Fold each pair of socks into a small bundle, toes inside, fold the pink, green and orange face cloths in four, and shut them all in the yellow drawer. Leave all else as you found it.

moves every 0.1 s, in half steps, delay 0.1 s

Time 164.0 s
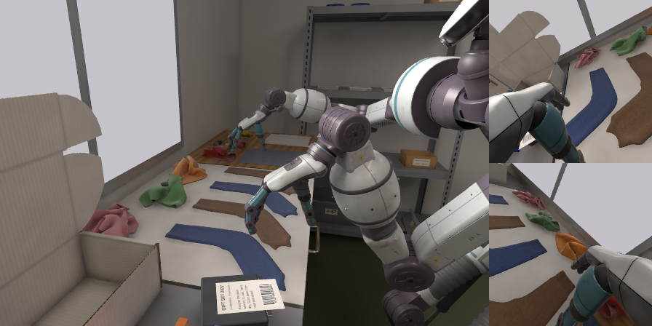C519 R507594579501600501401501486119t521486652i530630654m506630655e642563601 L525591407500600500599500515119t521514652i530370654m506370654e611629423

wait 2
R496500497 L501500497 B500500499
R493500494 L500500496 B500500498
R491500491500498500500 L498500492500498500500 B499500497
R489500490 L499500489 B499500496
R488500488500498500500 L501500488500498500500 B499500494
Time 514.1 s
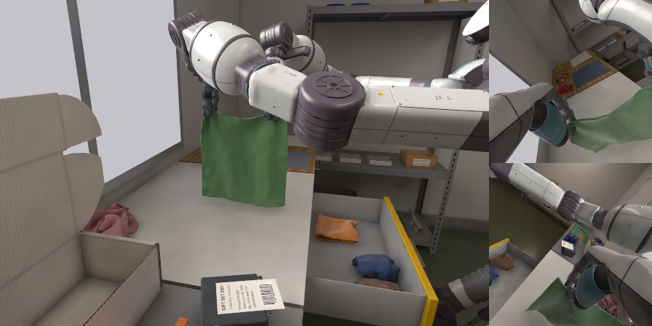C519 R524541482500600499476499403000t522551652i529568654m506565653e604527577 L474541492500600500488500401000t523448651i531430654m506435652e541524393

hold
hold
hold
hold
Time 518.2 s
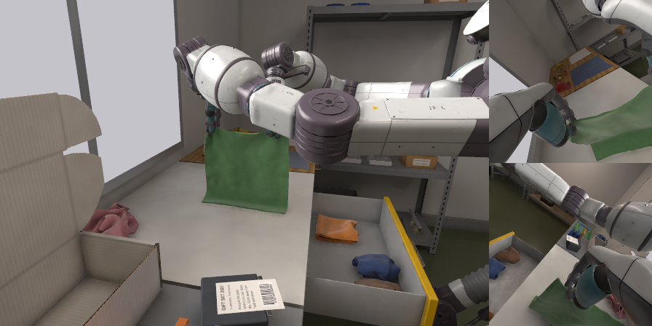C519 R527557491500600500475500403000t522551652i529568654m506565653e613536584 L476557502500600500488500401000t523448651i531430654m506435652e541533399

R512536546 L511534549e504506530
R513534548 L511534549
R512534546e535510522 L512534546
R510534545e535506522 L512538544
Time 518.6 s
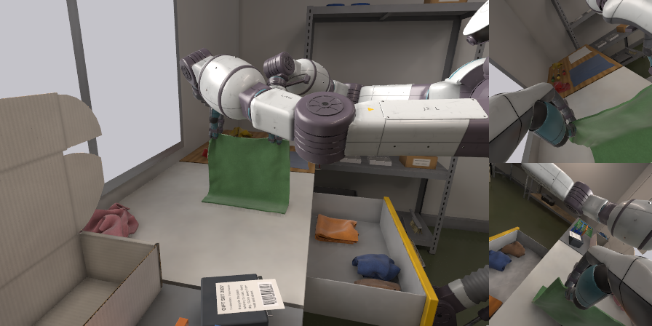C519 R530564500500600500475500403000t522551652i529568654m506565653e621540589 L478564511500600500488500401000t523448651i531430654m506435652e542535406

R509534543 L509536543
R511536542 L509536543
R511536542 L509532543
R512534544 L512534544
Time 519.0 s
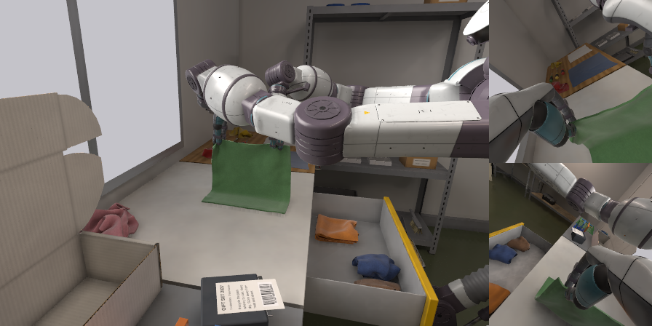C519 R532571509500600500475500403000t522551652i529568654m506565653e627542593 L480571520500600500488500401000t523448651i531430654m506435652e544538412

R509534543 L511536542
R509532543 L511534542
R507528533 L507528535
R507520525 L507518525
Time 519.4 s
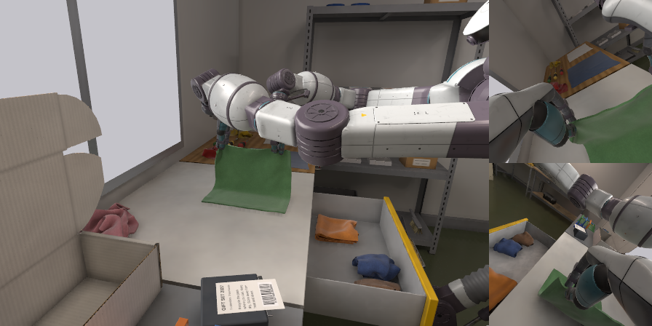C519 R534578518500600500475500403000t522551652i529568654m506565653e633545595 L482578529500600500488500401000t523448651i531430654m506435652e546540420

R503508512 L503508512
hold
R499500498
hold
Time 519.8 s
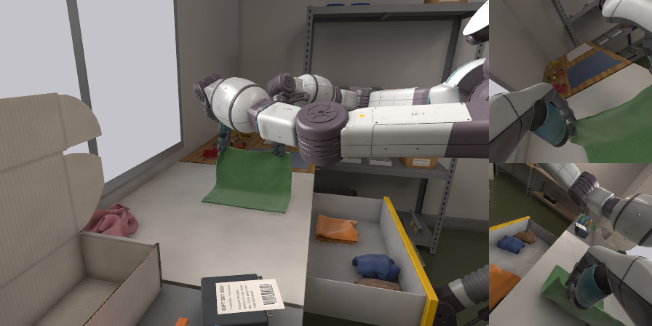C519 R535580520500600500475500403000t522551652i529568654m506565653e634545596 L483580531500600500488500401000t523448651i531430654m506435652e546541421

hold
hold
hold
hold
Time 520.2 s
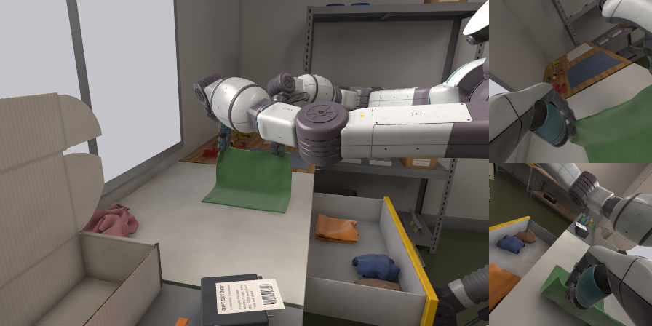C519 R535580520500600500475500403000t522551652i529568654m506565653e634545596 L483580531500600500488500401000t523448651i531430654m506435652e546541421

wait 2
R497510490502500499500 L498512492502502499500
R495522481504500499500 L496522485504502499500
R493536467508500498500e476502488 L492538471506502498500
R491542457508500498500 L488542464508502498500e495534458
R489544451508500500500 L487546460510504497500e496536455
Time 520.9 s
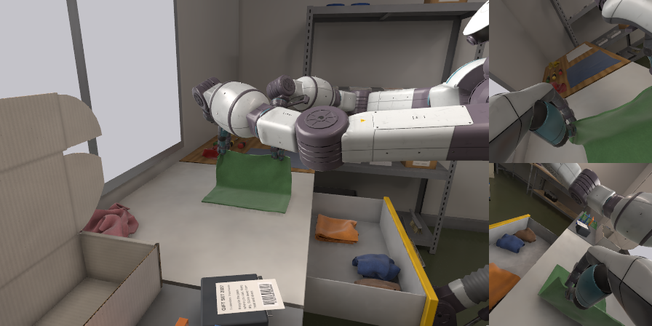C519 R534585516501600503475504403000t522551652i529568654m506565653e630546594 L482585528500600503487503401000t523448651i531430654m506435652e546546415

R489542451508500500500 L489542459510504499500
R490542449510500497500 L488544456510504499500
R489540445510498497500 L487540452510504497500
R488538439510498497500 L485540446512504497500t501481492
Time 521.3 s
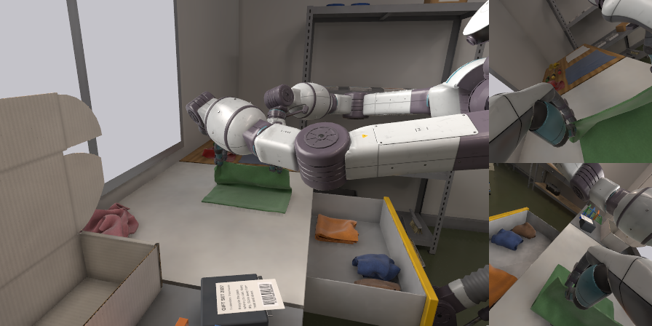C519 R532594506503600509476510404000t522551652i529568654m506565653e622549589 L479593519501600509484509402000t523448651i531430654m506435652e545554406

R488538439510498499500 L485538444512502497500
R488538441510498499500e453506465 L485538444510502497500
R489536445510498499500 L485534450510504497500
R490534455508498498500 L487534458
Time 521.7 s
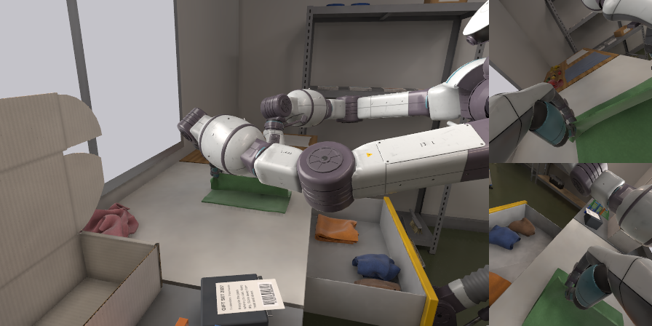C519 R529601494504599517477517404000t522551652i529568654m506565653e613550582 L477601509503599517483517403000t523447651i531430654m506435652e546561397

R492534461 L491534465506504498500
R494532469502498499500 L492530471e504512482
R497530472502498501500 L493532475502502499500e502510485
R496530478 L495526481502502499500
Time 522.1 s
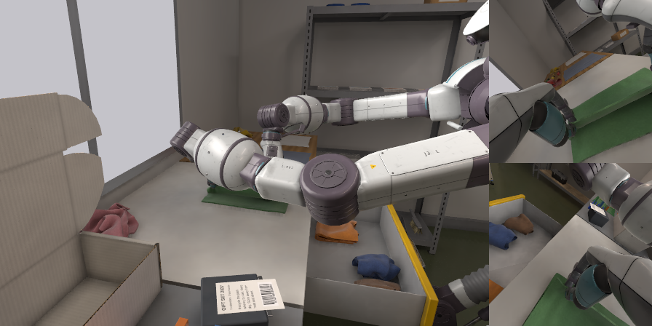C519 R527608487505598520479521404000t522551652i529568654m506565653e608553576 L475607502504598520481520404000t523447651i531430654m506435652e547565394

R497530482502500499500 L495528483502504499500
R497524488 L495522489
R498516492 L498516494
hold
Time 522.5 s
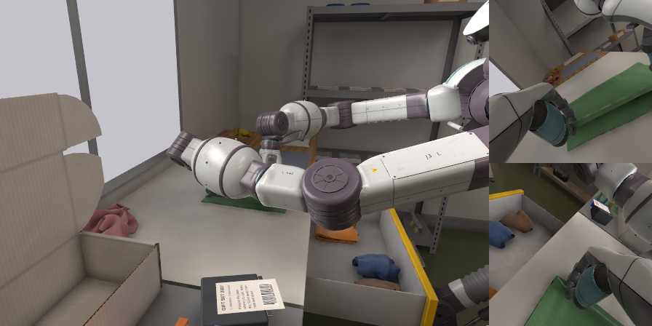C519 R526613484505598521479522405000t522551652i529568654m506565653e606556574 L474612499505598521479522405000t523447651i531430654m506435652e548567393

R502502499 L500502500
hold
hold
hold
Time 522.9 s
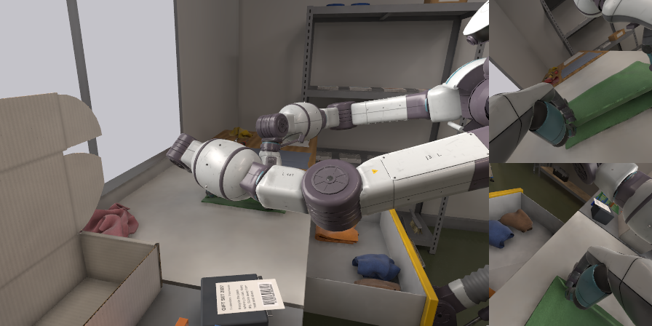C519 R526614484505598521479522405000t522551652i529568654m506565653e606556574 L474613499505598521479521405000t523447651i531430654m506435652e548567393

R499500498t503519492i500486494m500496498 L499500498t501483493i498515494m500502499
R499500496t501510497i501492497m499500500 L499500496t500493498i499508497m500498501
R500498494t500495501i501503500m500507502 L498500494t499508502i499497500m500491503
R500498494t500494502m500506502 L497498497t499509502i500498500m500493502
R498498494t500489501i500506500m500508501 L497498497t499513502i500495500m500491502
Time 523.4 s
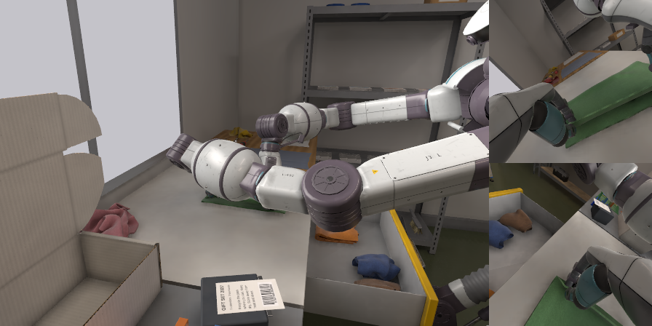C519 R526614483505598521479522405002t521548653i530571654m506571654e606556574 L474613498505598521479521405004t522453652i530428654m506429654e548567393

R499498496t500493501i500503500m500503500 L499498496t499506501i500497500m500495501
R499498496t500495500i500504500m500504500 L500498494t500505500i500495500m500495500
R498496494t500499500i500501500m500501500 L498498494t500501500i500498500m500499500
Rt500496500i500504500m500505500 L498498494t500504500i500496500m500496500
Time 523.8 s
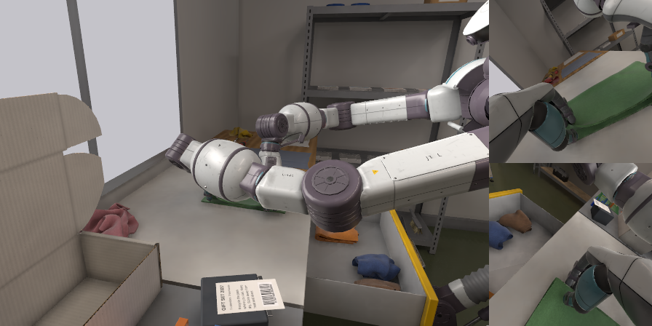C519 R526614482505598521479522405014t521540653i530575654m506575654e605556573 L474612497505598521479521405016t521460653i530424654m506423654e548567392

R499496496t500493500i500507500m500507500 L499496496t500507500i500494500m500494500
R499490498498502501500t500492500i500508500m500508500 L499488496t500507500i500493500m500493500
R499476498496504501500t500499500i500501500m500501500 L499478498496498501500t500505500
R502462501494510502500t500499500i500501500m500501500e507482512 L499466496494494502500
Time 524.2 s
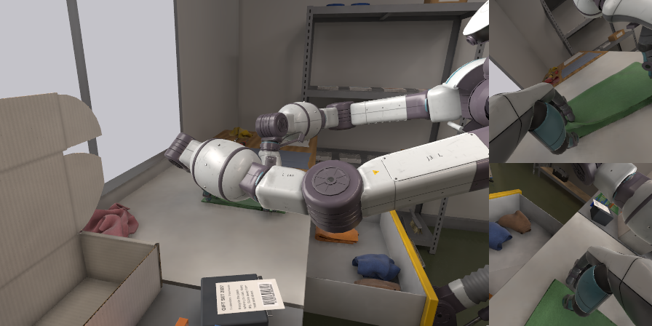C519 R526612481505598520478521405028t521534653i530582654m506583654e605555573 L473611496505598521479521405030t521467653i530417654m506417654e547566391

R502454501494512502500t500498500i500502500m500501500e508478514 L501456496492492502500
R503456503494514502500t500496500i500504500m500504500e513482517 L500456492494490502500
R502466501494516502500t500498500i500502500m500502500e512490515 L500460492494490500500
R503478503494518502500t500498500i500502500m500502500 L497470488494488500500
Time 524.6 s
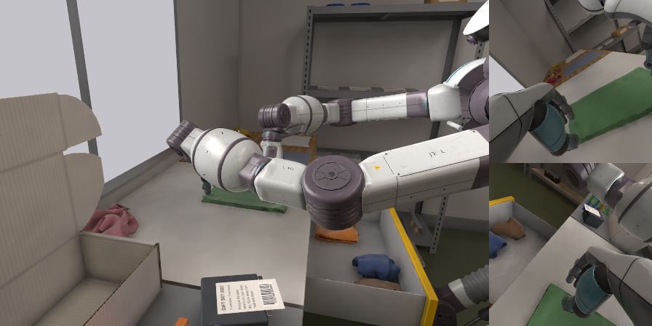C519 R526603481505599516470517406032t521532653i530584654m506584654e607552576 L473603495502599516484517403032t521468653i530416654m506415654e546562387

R501490502494518502500 L497474490496488499500
R503496503494518502500 L497478488496486501500
R503500503496518501500t500499500m500501500 L496480486496486501500
R505500503497520503500 L493482483496486501500
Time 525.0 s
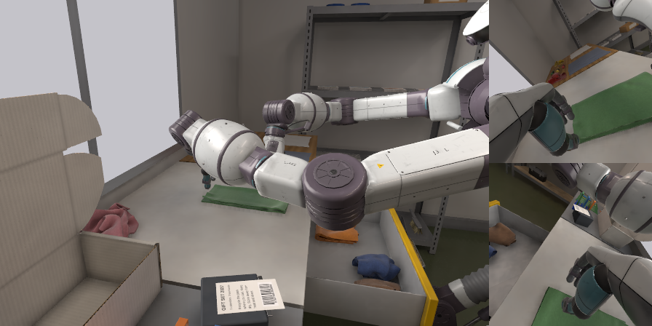C519 R527601482506599512458513410034t521531653i530586654m506585654e610552579 L472598493501599513493513401032t521468653i530416654m506415654e545560382

R505500503497520503500i500501500m500501500 L493482481498486499500e499486471
R503500505497522503500 L492482479498484499500
R504502507496522501500t500499500 L492482477498482501500m500501500
R506502507495524503500 L492486477496482501500
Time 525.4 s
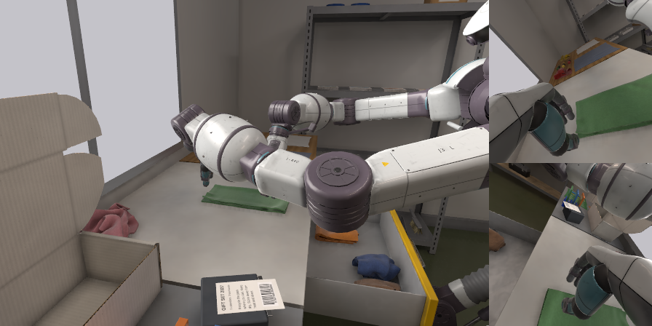C519 R527601482506599509445511417035t521530653i530586654m506586654e614553582 L471594489500599511504511401032t521468653i530416654m506415654e545558377

R506500507495524503500i500501500m500501500 L489486474496482499500
R506500509497524503500e521496515 L489484476496482499500
R506500509497526503500t501499500 L488484472498480499500
R506500509497526503500 L487486468498480499500
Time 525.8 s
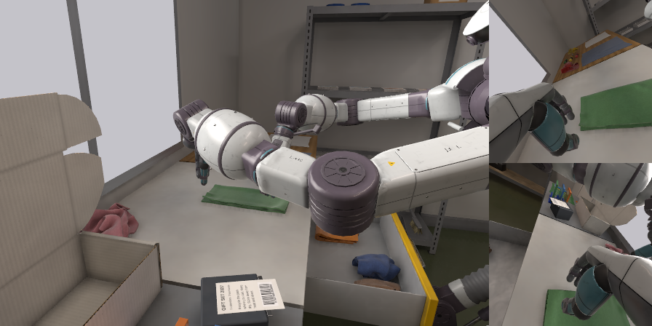C519 R529601484505600505430507429037t521529653i530587654m506587654e618553585 L468591483499600508519508402032t521468653i530416654m506416654e545556371

R508502508497528503500t500499500m500501500 L487488468498478499500
R507502511499528504500t500499500 L485488467496478501500
R507502511499528504500t500499500i500501500 L487488466496476501500
R507500512499530504500 L486490462498476499500t501498500i500501500m500501500
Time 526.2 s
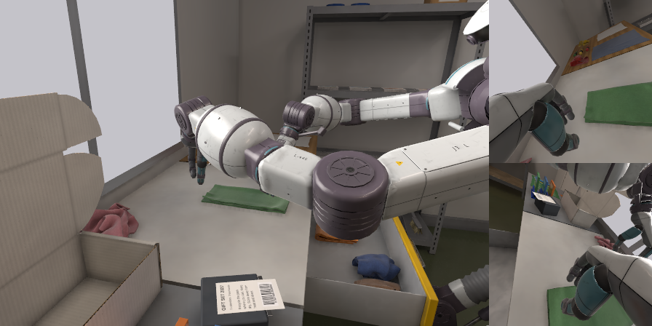C519 R530602485504600503419505442039t521529653i530587654m506588655e622554587 L466588477498600506531506405032t521468653i530416654m506416654e546554365

R509500512499530502500t500499500 L483490461498476499500t501494499i500503499m500502499
R509500512499532502500 L481492460498476499500t501500500i500499500m501500500
R507502512499532502500t500499500i500501500m500501500e512504507 L483492459498474499500t500502500i500500501m500499500e503484466
R509502512499534504500e510504506 L482492457498472499500i500499501
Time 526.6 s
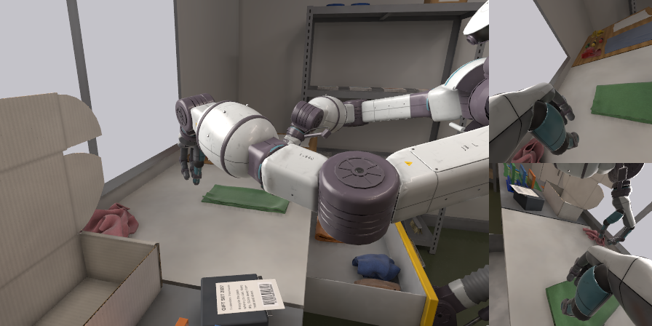C519 R532602488502600501407502464040t521528653i530588654m506588655e625556588 L462587468499600504549504413029t522466653i530416654m506417654e546552359

R510502514499534504500t500499500e509506504 L479492454498472499500
R510502514499534504500e506510500 L479492454498472499500
R509502516499536504500t500499500m500501500e504510499 L479494452498470499500
R510504514501536504500 L478496450498470499500
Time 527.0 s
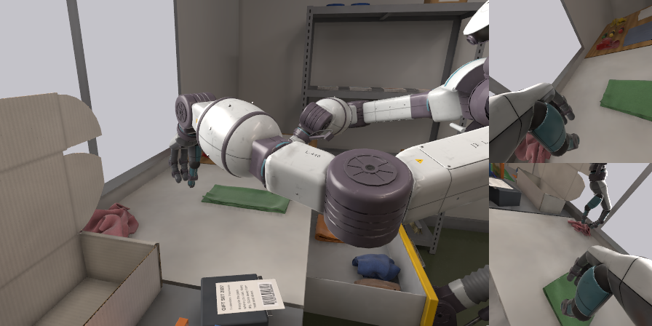C519 R533602491499600500401499484041t521527653i530589654m506589655e626557589 L459585460499600502564502423031t522468653i530416655m506416654e547550353

R512504513501538502500t500499500i500501500 L478498448498470499500t500499500i500501500
R512504513501538502500 L477498446498468499500
R510502516501538502500 L476498449498468501500
R510504514501532502500 L480498458498474501500
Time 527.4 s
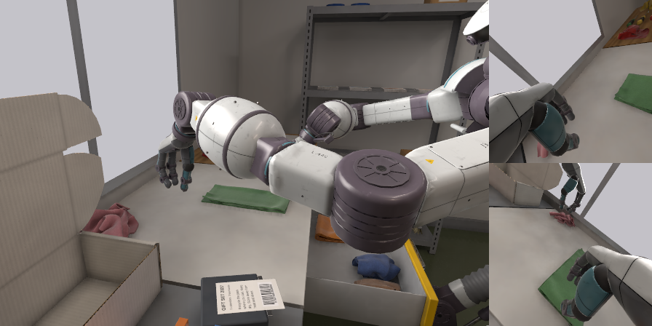C519 R536603494497600500401497514043t521526653i530590654m506590655e626560588 L454584448500600501581500441030t522467653i530417655m506416654e549549348

R506504509502524501500 L485500469498482501500
R503502503 L494500485498490501500
hold
R501500502500500500500 L500500500
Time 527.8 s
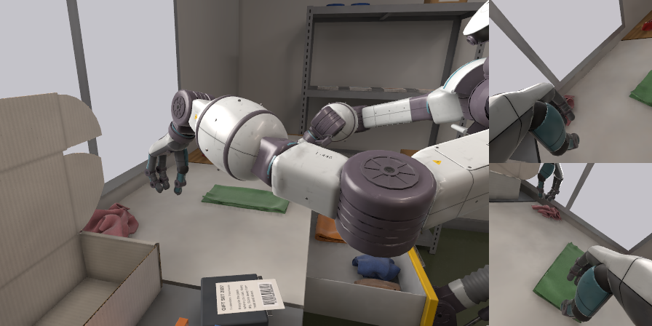C519 R537603495496600501403496524043t521526653i530590654m506590655e625562586 L452584444500600500586500448030t522467653i530417655m506416654e549548346

L500500500500500500500
hold
R499504498e496494499
R499512498
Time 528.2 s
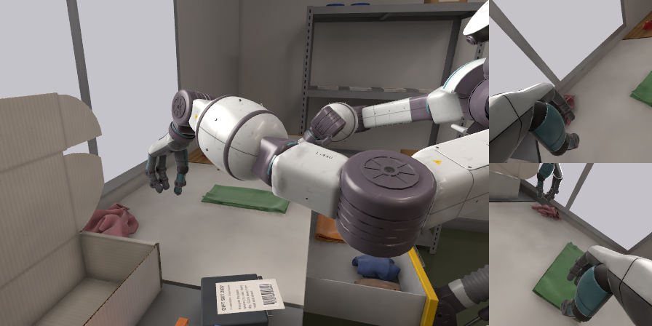C519 R537603496496600501403496524043t521526653i530590654m506590655e625561587 L452584444500600500586500448030t522467653i530417655m506416654e549548346

R498520501500502500500
R498528501
R498532501500504500500t500501500i500499500m500499500
R500534500
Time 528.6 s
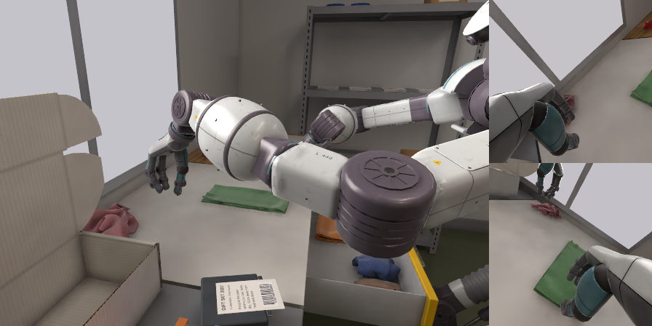C519 R536607495496600501403496525043t521526653i530590654m506590655e625564586 L452584444500600500586500448030t522467653i530417655m506416654e549548346

R500534500i499500500
R500534500501502502500i500499500
R498530501501504502500
R500524500e501506498
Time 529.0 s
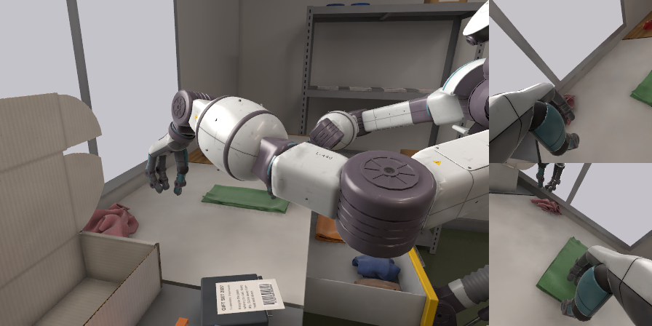C519 R536614495496600501404495527041t521527653i530589654m506589655e626567585 L452584444500600500586500448030t522467653i530417655m506416654e549548346

R498512501
R500506500
hold
R500506500
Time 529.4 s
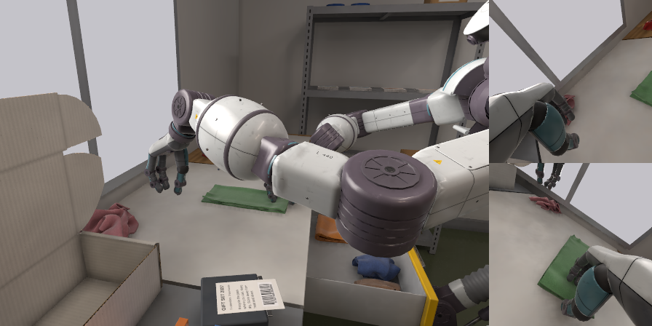C519 R536616495495600502404494528041t521527653i530588654m506589654e626567585 L452584444500600500586500448030t522467653i530417655m506416654e549548346

Ri500501500
Rt500501500i500500501m500499500
R498506501t500503500i500499500
R496506501t501512498i500493499m500496499
R494506502t502522495i500487497m500493498
R494506502t502525493i500484496m500491498
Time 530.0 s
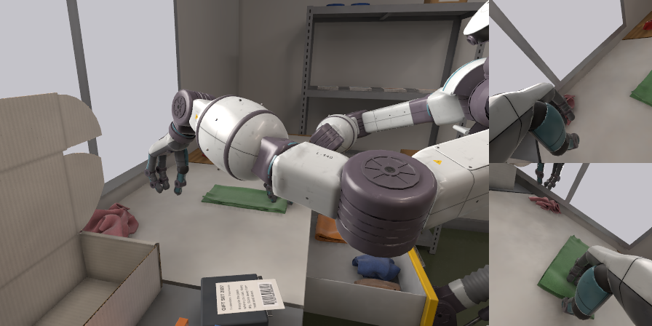C519 R535616496495600502404494528024t522539651i530582653m506585653e626567585 L452584444500600500586500448030t522467653i530417655m506416654e549548346

R495504503t502518495i500487497m500492499
R497504503t501510497i500490498m500494500
R496504501t501509498i499491498m500495500
R494504502t501510497i499490497m500495499
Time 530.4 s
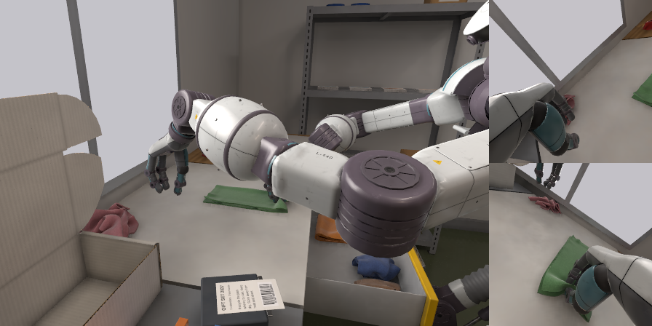C519 R535616496495600502404495528005t523550649i530574652m506577652e626567585 L452584444500600500586500448030t522467653i530417655m506416654e549548346

R494504502t501512496i499489497m500494499
R495504503t501512496i500489497
R494504502t501513495i500488496m501495499
R492504502t501514495i500488496m501495499
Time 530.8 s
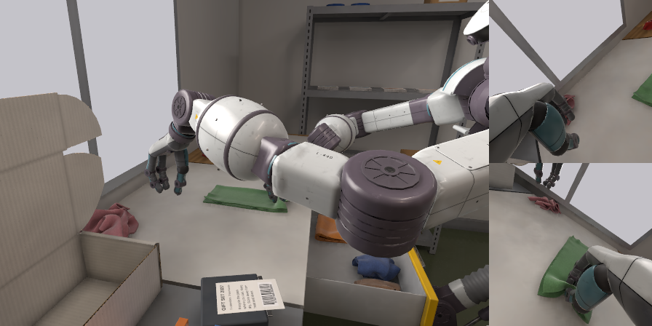C519 R533616496495600501404495528002t523550649i529573653m506573652e625567585 L452584444500600500586500448030t522467653i530417655m506416654e549548346

R492504502i500487496m500495499
Rt501515495
R494506502m500495499
R494506502t501516494i499487495m500495498
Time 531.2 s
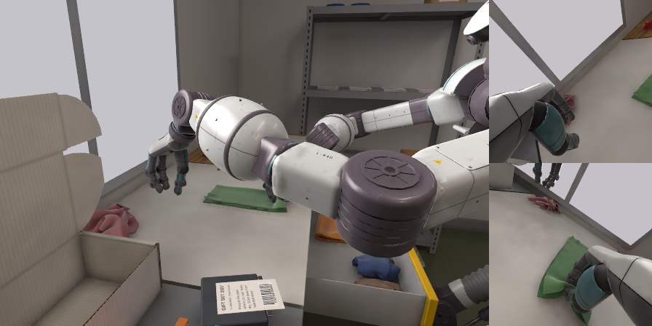C519 R532616497495600501404495528001t523550650i530572653m506571653e625567584 L452584444500600500586500448030t522467653i530417655m506416654e549548346

R494506502t501517494i499486495m500494498
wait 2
Ri500485495
Rt502518493m501494498
hold
Ri500485494
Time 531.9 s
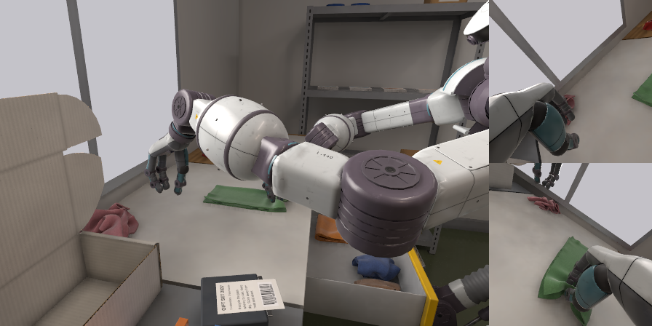C519 R532616497495600501404495528001t523550651i529572654m506570653e625567584 L452584444500600500586500448030t522467653i530417655m506416654e549548346

Rt502519493
Rm500494498
R498500501
R496490501i500484494
R492474502499500498500m501493497
R490456503t502519492e486474502
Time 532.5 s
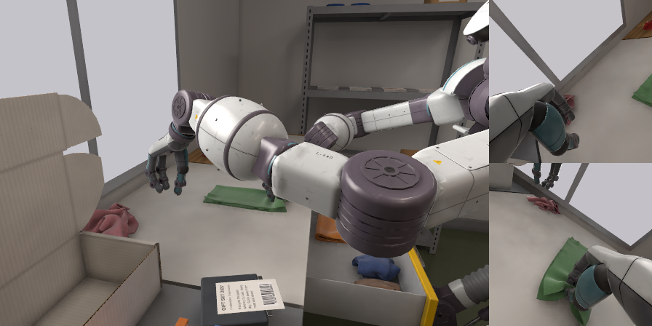C519 R531614497495600501404495528000t523550651i529572654m506570653e624566584 L452584444500600500586500448030t522467653i530417655m506416654e549548346

R490446503499500498500
R490442503
R488444503499500496500
R488444503
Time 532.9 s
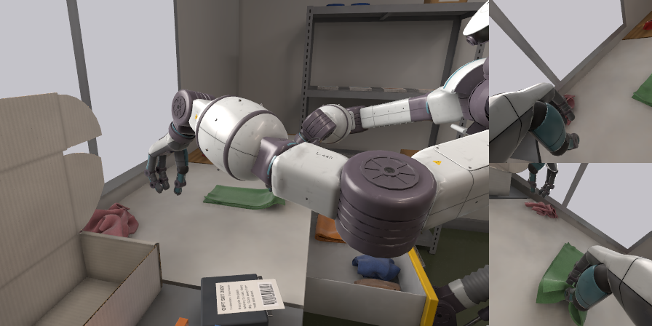C519 R529601498497600501404497528000t523550651i529572654m506570653e621561584 L452584444500600500586500448030t522467653i530417655m506416654e549548346

R490452503
R492462500501500498500e485476498
R496476499
hold
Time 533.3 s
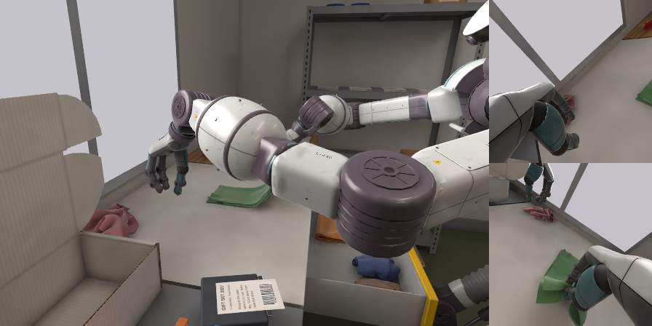C519 R528595498498600501404498528000t523550651i529572654m506570653e619557584 L452584444500600500586500448030t522467653i530417655m506416654e549548346

hold
hold
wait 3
R490484503
R481468505
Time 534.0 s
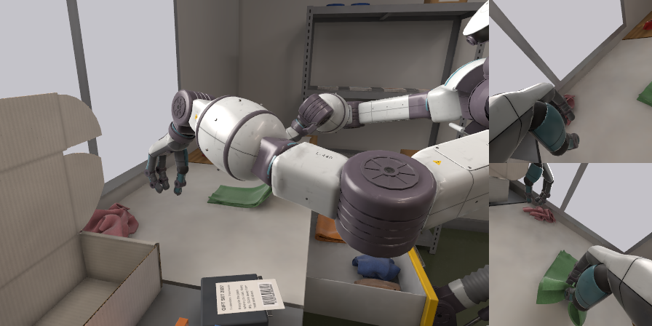C519 R528594498498600501404498528000t523550651i529572654m506570653e618556584 L452584444500600500586500448030t522467653i530417655m506416654e549548346

R469448506
R464438505
R463428502e472462489
R467430501499500498500e472460489
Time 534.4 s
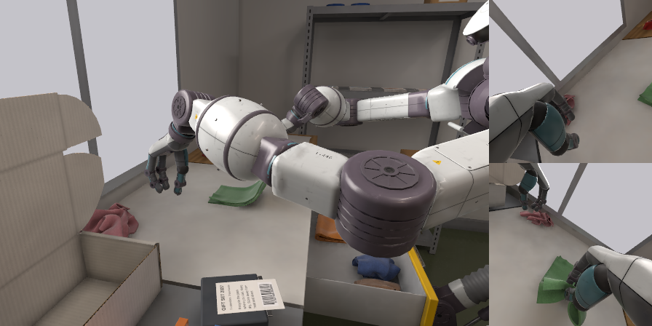C519 R521584499498600501404498528000t523550651i529572654m506570653e614551582 L452584444500600500586500448030t522467653i530417655m506416654e549548346

R473428499
R478432496
R483432492
R489430490499500498500
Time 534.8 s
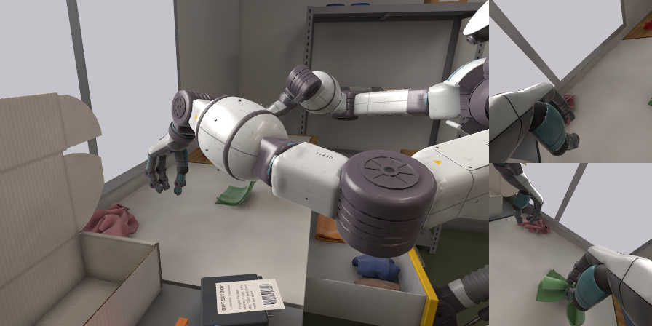C519 R516568498499600500404499528000t523550651i529572654m506570653e608544579 L452584444500600500586500448030t522467653i530417655m506416654e549548346

R494430485e475458486
R495430483499500496500
R496430476
R495432472501500496500
